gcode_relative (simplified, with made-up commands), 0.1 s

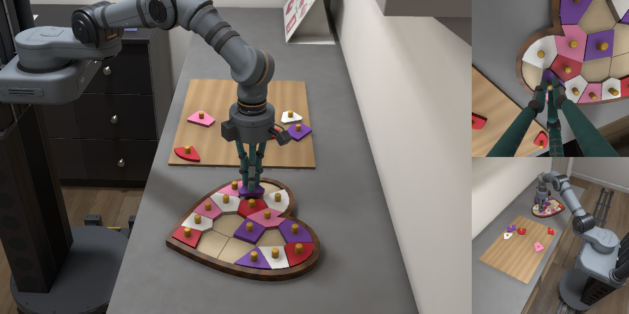R 626 -272 855, 1 0 -100, 12 -99 0, 14. Base. Camera 671 -1296 1622, -7 83 -56, 100 8 0

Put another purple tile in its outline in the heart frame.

G91 G1 X0.5 Y0.5 Z-3.1 A0.0 B0.0 C0.0 S7.9
